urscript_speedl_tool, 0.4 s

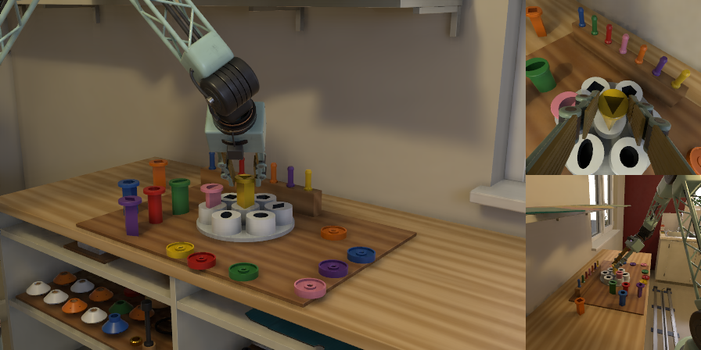R -44 407 1443, 6 72 70, 100 0 -8, 48. Base. Camera 1423, 0 27 96, 100 0 0

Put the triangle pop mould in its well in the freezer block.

speedl(in_tool([-0.038, -0.001, 0.040, 0.00, 0.00, 0.00]), a=5)
rq_move(199)
set_base([0.000, 0.000, 0.000])
